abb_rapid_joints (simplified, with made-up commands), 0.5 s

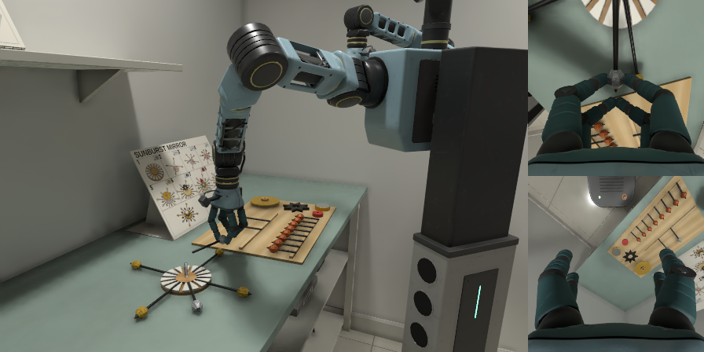R joints 114 10 -77 99 116 -102 5, 322 40 443, 0 0 -100, 0 100 0, 112, tips 19 -66 131, 19 66 131, -19 66 131, -19 -66 131. L joints 63 119 -109 123 -105 47 37, 190 491 79, 0 0 -100, 87 49 0, 16, tips 19 16 131, 19 -17 131, -19 -6 127, -19 6 127. Torso joints 763. Base. Camera -693 732 464, 91 -35 -24, -36 -93 1
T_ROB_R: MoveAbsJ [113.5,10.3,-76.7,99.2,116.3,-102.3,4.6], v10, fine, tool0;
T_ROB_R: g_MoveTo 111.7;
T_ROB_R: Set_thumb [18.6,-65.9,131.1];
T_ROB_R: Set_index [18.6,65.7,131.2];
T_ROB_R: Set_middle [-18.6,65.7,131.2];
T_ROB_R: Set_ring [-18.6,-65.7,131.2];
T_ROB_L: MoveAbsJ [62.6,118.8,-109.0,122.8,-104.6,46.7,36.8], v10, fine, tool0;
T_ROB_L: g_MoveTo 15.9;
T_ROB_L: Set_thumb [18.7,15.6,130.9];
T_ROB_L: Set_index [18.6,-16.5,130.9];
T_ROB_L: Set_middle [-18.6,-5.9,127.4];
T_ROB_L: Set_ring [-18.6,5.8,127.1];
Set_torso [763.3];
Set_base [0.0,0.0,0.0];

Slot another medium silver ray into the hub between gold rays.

T_ROB_R: MoveAbsJ [113.4,10.3,-76.8,99.3,116.2,-102.2,4.6], v10, fine, tool0;
T_ROB_L: MoveAbsJ [56.8,123.0,-111.4,124.4,-105.6,39.5,5.2], v100, fine, tool0;
T_ROB_L: g_MoveTo 1.0;
T_ROB_L: Set_thumb [18.7,2.1,125.9];
T_ROB_L: Set_index [18.6,4.5,121.9];
T_ROB_L: Set_middle [-18.6,2.8,123.3];
T_ROB_L: Set_ring [-18.6,-2.1,123.4];
Set_base [0.0,0.2,0.0];
